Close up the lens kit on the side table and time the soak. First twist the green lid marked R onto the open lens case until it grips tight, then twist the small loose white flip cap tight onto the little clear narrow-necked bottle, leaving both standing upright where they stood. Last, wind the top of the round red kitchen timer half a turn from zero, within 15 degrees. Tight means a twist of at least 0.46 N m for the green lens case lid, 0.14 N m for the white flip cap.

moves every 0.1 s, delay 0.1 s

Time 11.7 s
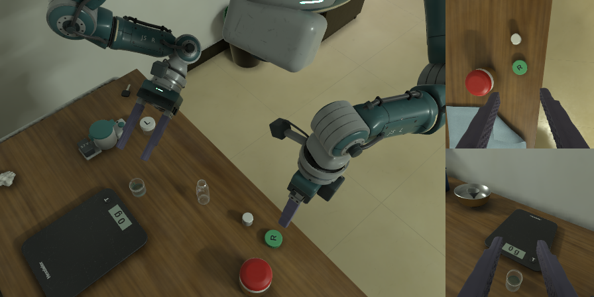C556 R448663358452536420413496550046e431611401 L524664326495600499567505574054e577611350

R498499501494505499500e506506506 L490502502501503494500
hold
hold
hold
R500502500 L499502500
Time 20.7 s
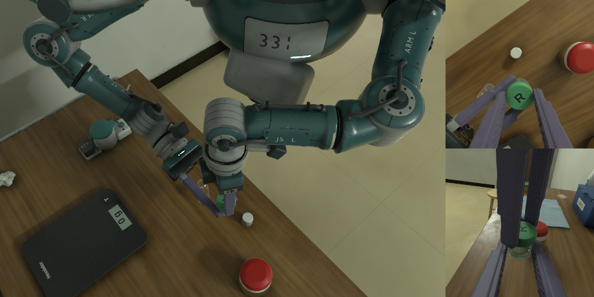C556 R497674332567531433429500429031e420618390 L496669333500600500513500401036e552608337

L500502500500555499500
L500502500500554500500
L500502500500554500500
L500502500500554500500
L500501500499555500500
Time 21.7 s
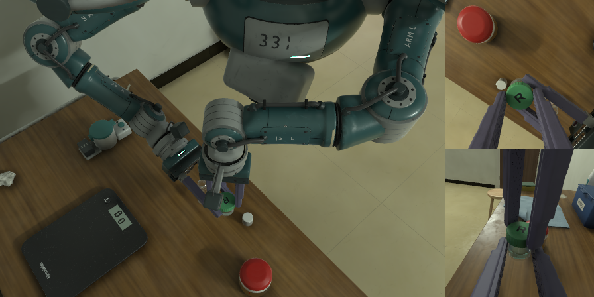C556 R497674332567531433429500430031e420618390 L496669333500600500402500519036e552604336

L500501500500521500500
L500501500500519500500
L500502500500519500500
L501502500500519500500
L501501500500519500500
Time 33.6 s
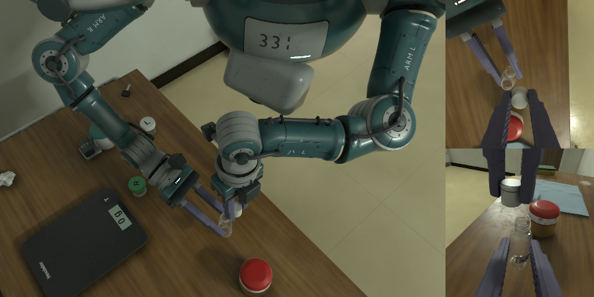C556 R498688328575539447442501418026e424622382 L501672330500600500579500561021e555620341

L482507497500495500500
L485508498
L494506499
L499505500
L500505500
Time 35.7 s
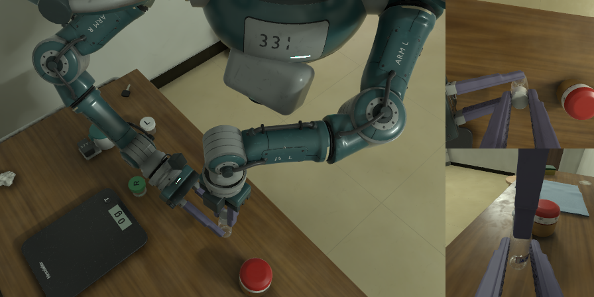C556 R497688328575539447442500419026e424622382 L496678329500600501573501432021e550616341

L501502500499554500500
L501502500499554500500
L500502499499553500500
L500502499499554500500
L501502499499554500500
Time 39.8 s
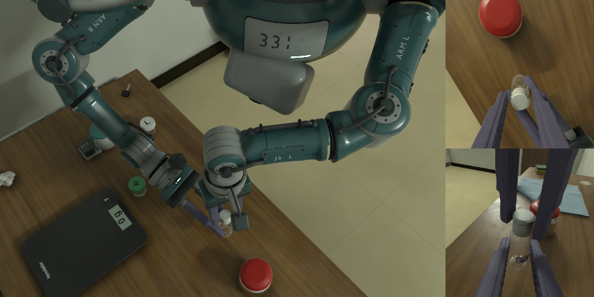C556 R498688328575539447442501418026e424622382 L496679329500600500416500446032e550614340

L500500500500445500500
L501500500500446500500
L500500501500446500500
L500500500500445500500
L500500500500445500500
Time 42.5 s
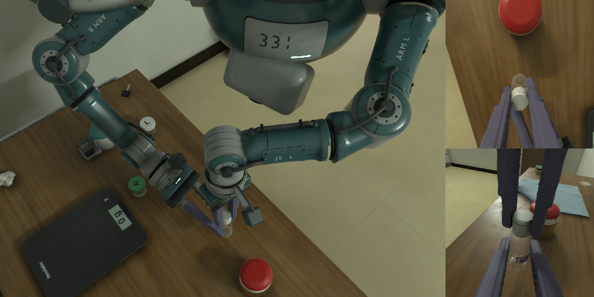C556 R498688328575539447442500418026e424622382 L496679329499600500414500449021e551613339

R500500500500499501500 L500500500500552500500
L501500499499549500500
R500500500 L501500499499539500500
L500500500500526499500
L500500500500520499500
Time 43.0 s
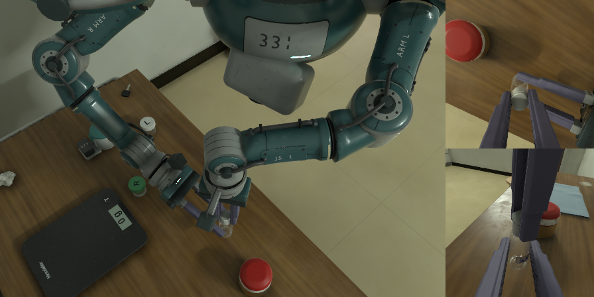C556 R498688328575539447443500418026e424622382 L496679329499600500405499531021e551611339

L500500500499519500500
L500500499499519500500
L501500499500518500500
L500500500500518499500e499494499
L500500500499518499500
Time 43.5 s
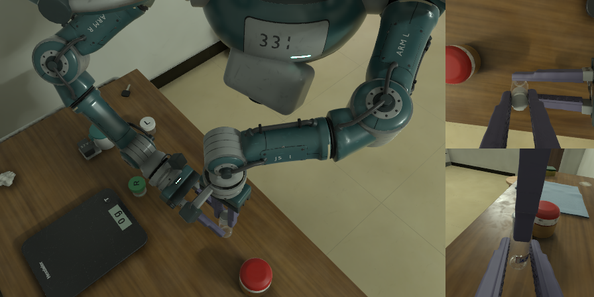C556 R498688328575539447442500418026e424622382 L496679329499600501423499564021e550610339

L500500500499512500500
R500500501
hold
hold
L500500500500501499518
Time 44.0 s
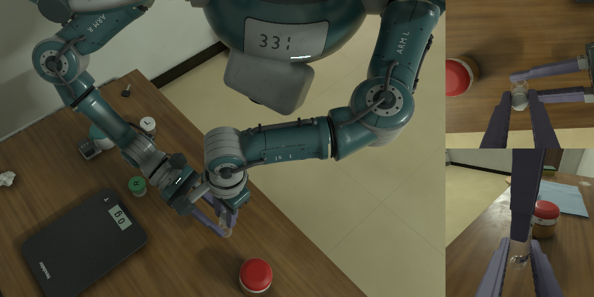C556 R498688328575539447442500418026e424622382 L496679329499600500432499573021e550609338

hold
hold
hold
hold
L500500500499500500500
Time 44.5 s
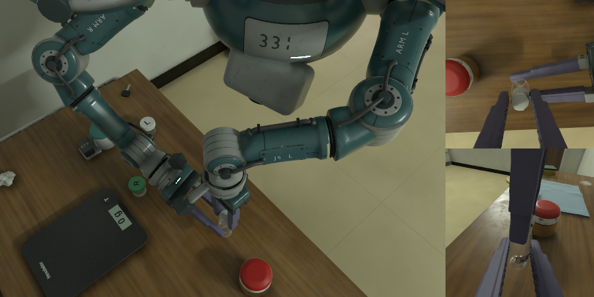C556 R498688328575539447443500418026e424622382 L496679329500600501433500574038e550609338

L500500500
hold
L500492499499500502500
L499477499497500505500
L500475498497494505500
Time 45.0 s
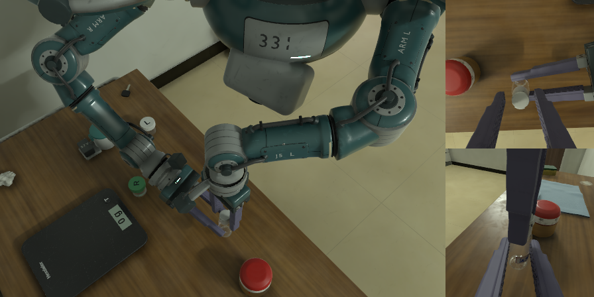C556 R498688328575539447443500418026e424622382 L496675329497600498432499574039e553607337

L502487496499483503500
R496499506500503499500 L503499493502472501505
R490498517500508499500 L504503491503463501500
R483496530499513499500 L505504491503458501509
R478494540499517499500 L507505491503455501500
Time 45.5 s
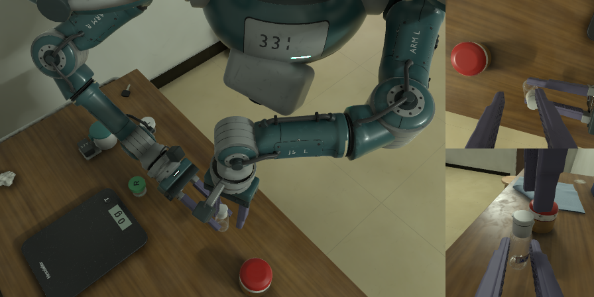C556 R494687335570539440435501424026e421622391 L498672325495600497405496530048e556608336

R476497540500517500500 L507504490503455500504
R479505534500515500500 L506504489502455500500
R487511522500510500500 L505503489502456500504
R495515510 L506504490502455500500
R499513502500501500500e505509496 L507504489502455500503e501502500
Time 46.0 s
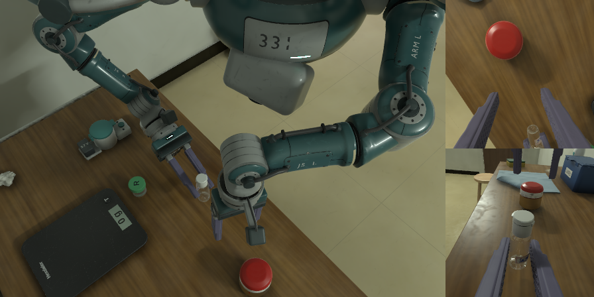C556 R485689349556539426420501440026e420621402 L501674320496600498409496459056e557610336

R500509500 L506504489502455500500e501501500
R500504499500500500517 L506503489502455500504
R500502500 L506504490502455500500
L506504490501456500504
L506504490501456499500
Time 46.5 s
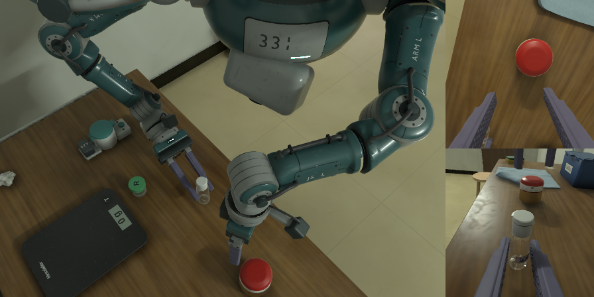C556 R485692349556538426420501440036e421623400 L504677315497600499475498403067e557613337

L506504490502455499503
L506504490502456500500
L506504490501455500504
L506503489501455499500
L505504490501456499504
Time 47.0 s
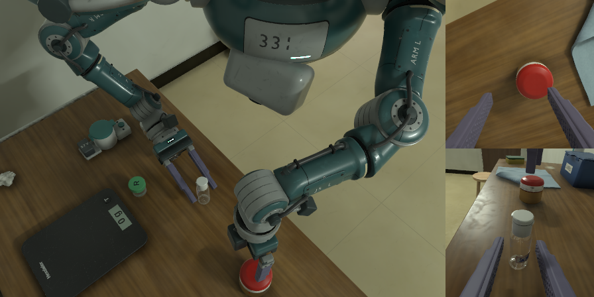C556 R485692349556538426420501440043e421623401 L508678309498600500553501415074e556614338

L506504490501456499500e497498501
R497496505 L506503491500461499500
R491489512 L504502493500469499500
R484483519501500501500 L502502496500480500500
R480481521504500503500 L501501498500491500500
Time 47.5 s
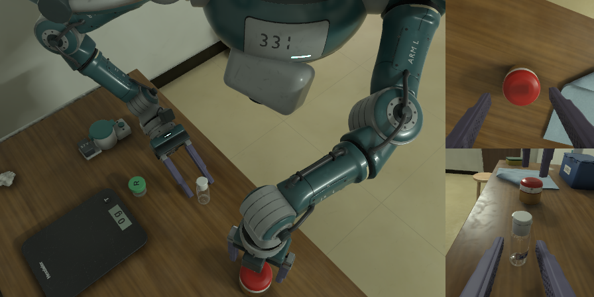C556 R481688354555539426420501440043e418618403 L510680305499600501592501462078e554614339

R477481519507500505500
R471480518512500508500
R475484514511500508500
R487491507506500505500
hold
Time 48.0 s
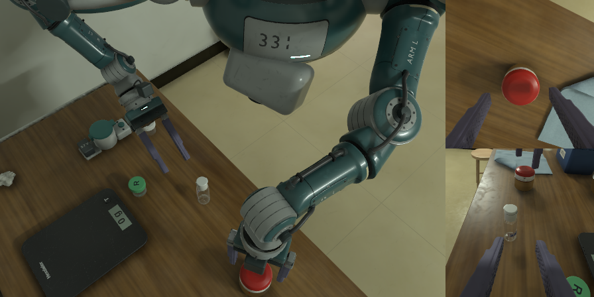C556 R470680361550556433420500441043e413600406 L510680305499600501593501464078e554614339

hold
hold
L499514500
L499527499499500499500
L500527500
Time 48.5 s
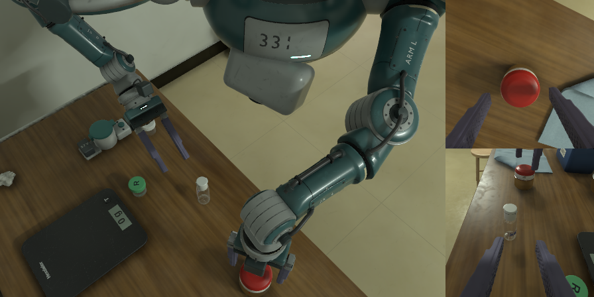C556 R470680361550556433420500440043e413598406 L510686305500600500593500464078e552616340

L500518500
L500509499
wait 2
L500500500500500500460
L500500500500500500460
L500500500500500500460
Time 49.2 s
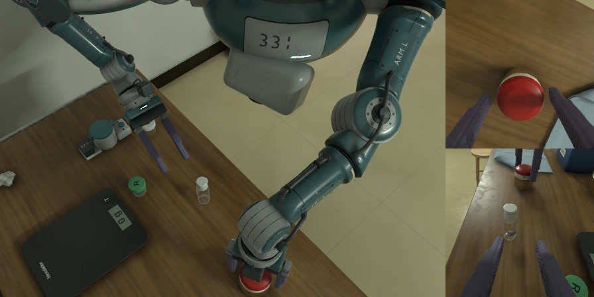C556 R470680361550556433420500440043e413598406 L510690305501600500593500463078e549617342

hold
L500500500500500500460
L500500500500500501460
L500500500500500500490
L500500500500500500490
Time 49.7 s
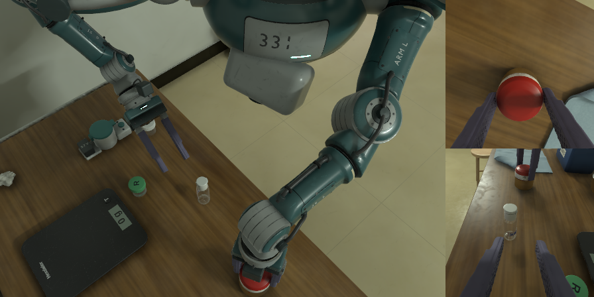C556 R470680361550556433420500440043e413598406 L510690305500600500593500463061e550617342

L500500500500500500490
hold
hold
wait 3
L500502500
L500506500
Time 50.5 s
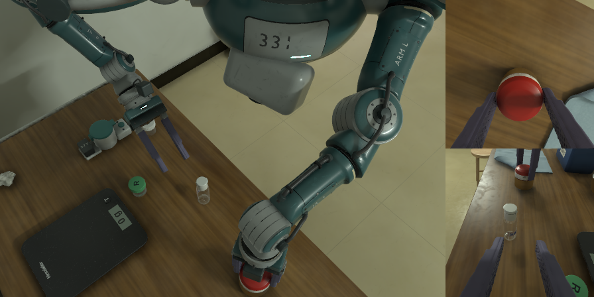C556 R470680361550556433420500440043e413598406 L510690305500600500593500463060e549617342

L500509500500507500500
L500509500500520501500
L500508500500532501500
L500506500500541501500
L500505500500546501500
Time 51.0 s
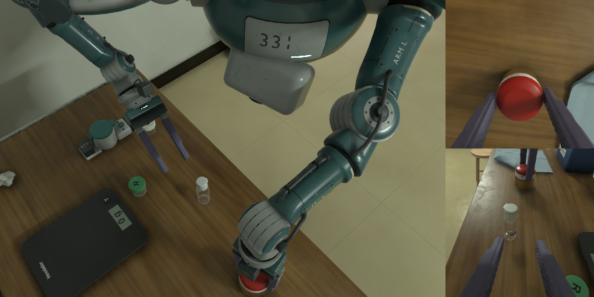C556 R470680361550556433420500440043e413598406 L510690305500600500576500436060e548616342

L501505501500547500500
L501505501500547500500
L501505501500548500500
L501505501500548500500
L501506501501547500500
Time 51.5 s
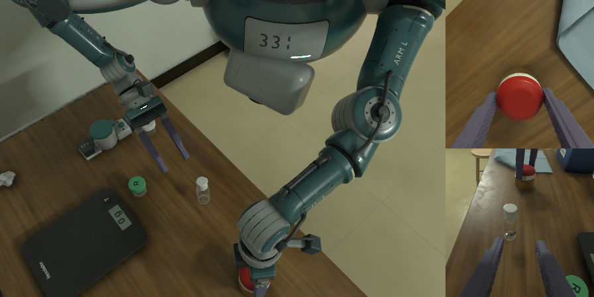C556 R470680361550556433420500440043e413598406 L510690305500600500494500400060e549616342

L501506501500547500500
L501506501500548500500
L501506501500548500500
L501506501500547500500
L501506501500548500500
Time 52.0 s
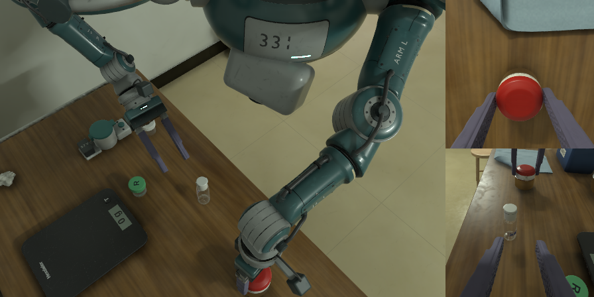C556 R470680361550556433420500440043e413598406 L510690305500600500422500438060e549616341

L501506501500548500500
L501506501500547500500
L501506501500547500500
L501506501500545500500
L501506501500540500500
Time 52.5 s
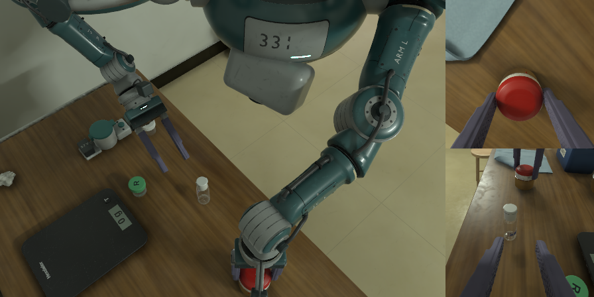C556 R470680361550556433420500440043e413598406 L510690305500600500402500517060e549616341

L501506501500528500500
hold
L501506501500504500500
hold
hold
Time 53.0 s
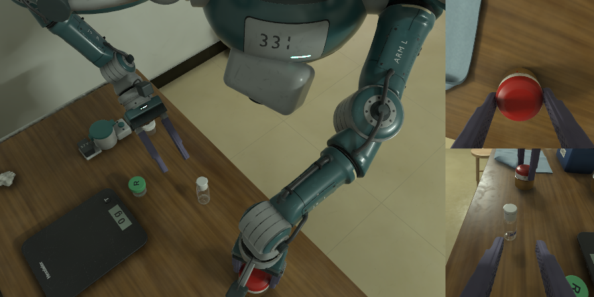C556 R470680361550556433420500440043e413598406 L510690305500600500409500541060e549616341

L500500500
hold
hold
hold
L500500500500500500519
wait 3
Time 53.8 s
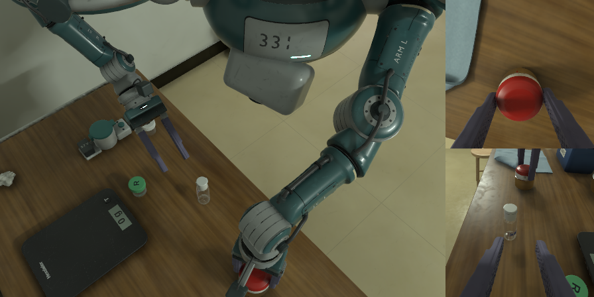C556 R470680361550556433420500440043e413598406 L510690305500600500409500541060e549616341

hold
hold
hold
L500495501
L501488501
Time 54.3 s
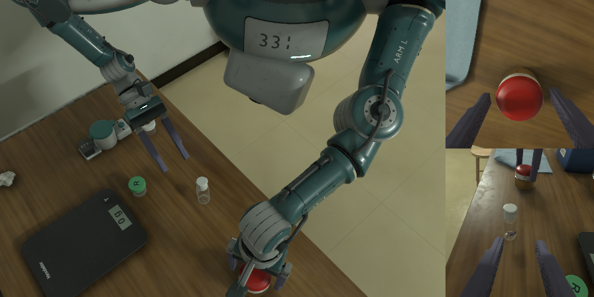C556 R470680361550556433420500440043e413598406 L510690305500600500409500541079e550616341

L502481501498500501500
L502477502496500503500
L503478502492500506500
L502484502487500510500
L502488503484500512500
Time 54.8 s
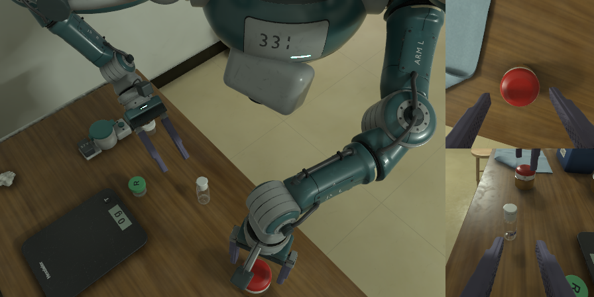C556 R470680361550556434420500440043e413598406 L511680305493599490409498541079e566615337

L501489504483500513500
L501488504483500513500
L502488504483500513500
L502488504485500511500
L501491503489501509500
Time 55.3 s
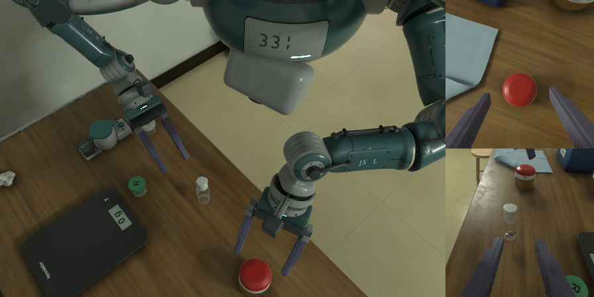C556 R470680361550556434420500440043e413598406 L512674307472588460410491543079e585620340

L500494502493501506500
hold
hold
hold
hold
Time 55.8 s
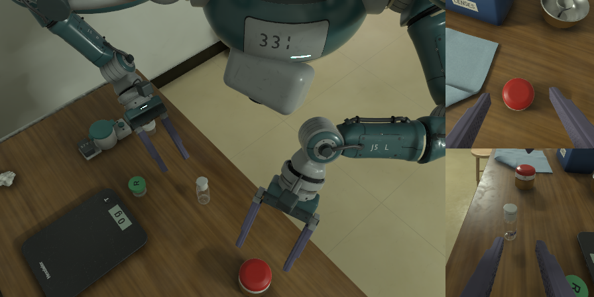C556 R470680361550556433420500440043e413598406 L512672308466582453411489544079e588621341

hold
hold
hold
hold
hold
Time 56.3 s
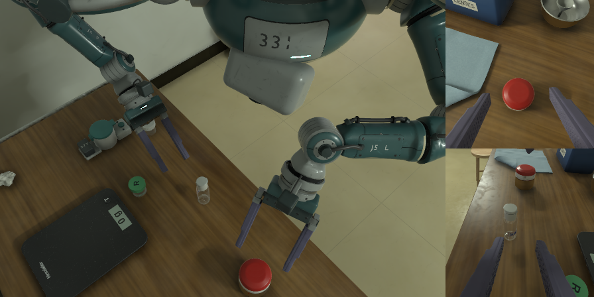C556 R470680361550556433420500440043e413598406 L512672308466582453411489544079e588621341

hold
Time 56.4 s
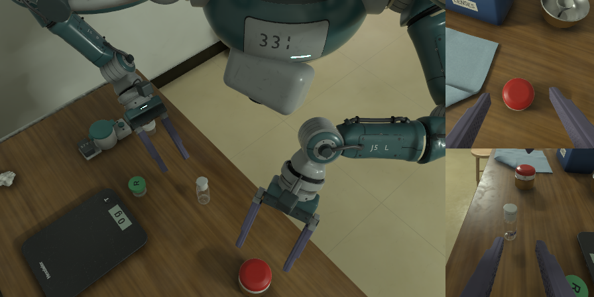C556 R470680361550556433420500440043e413598406 L512672308466582453411489544079e588621341

hold
hold
hold
hold
hold
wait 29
done
